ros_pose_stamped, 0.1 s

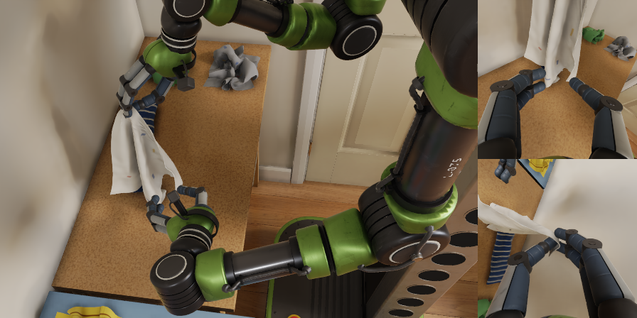R 510 21 1078, 62 48 -62, 46 42 79, 0, tips 0 -7 145, 12 4 148, -12 1 147. L 443 106 908, 57 -69 -45, -76 -65 4, 36, tips 0 27 146, 12 -26 146, -12 -26 146. Base. Camera 223 535 1697, 10 -56 -82, -99 -14 -3
right_pose: {position: {x: 0.5104, y: 0.0207, z: 1.0776}, orientation: {x: 0.375, y: 0.817, z: 0.388, w: 0.202}}
right_gripper: {position: 0.0000}
right_thumb: {thumb_x: 0.0000, thumb_y: -0.0074, thumb_z: 0.1455}
right_index: {index_x: 0.0115, index_y: 0.0041, index_z: 0.1479}
right_middle: {middle_x: -0.0115, middle_y: 0.0011, middle_z: 0.1469}
left_pose: {position: {x: 0.4426, y: 0.1062, z: 0.9081}, orientation: {x: 0.779, y: -0.344, z: 0.469, w: 0.234}}
left_gripper: {position: 0.0360}
left_thumb: {thumb_x: 0.0000, thumb_y: 0.0274, thumb_z: 0.1457}
left_index: {index_x: 0.0115, index_y: -0.0258, index_z: 0.1464}
left_middle: {middle_x: -0.0115, middle_y: -0.0256, middle_z: 0.1464}
base: {forward: 0.0000, left: 0.0000, turn_left: 0.000}

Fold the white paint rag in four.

right_thumb: {thumb_x: 0.0000, thumb_y: 0.0143, thumb_z: 0.1329}
right_index: {index_x: 0.0115, index_y: -0.0167, index_z: 0.1367}
right_middle: {middle_x: -0.0115, middle_y: -0.0161, middle_z: 0.1369}
left_pose: {position: {x: 0.4381, y: 0.0894, z: 0.8932}, orientation: {x: 0.721, y: -0.405, z: 0.486, w: 0.284}}
left_gripper: {position: 0.0363}
left_thumb: {thumb_x: 0.0000, thumb_y: 0.0267, thumb_z: 0.1449}
left_index: {index_x: 0.0115, index_y: -0.0259, index_z: 0.1465}
left_middle: {middle_x: -0.0115, middle_y: -0.0259, middle_z: 0.1465}
base: {forward: -0.0001, left: 0.0000, turn_left: 0.000}
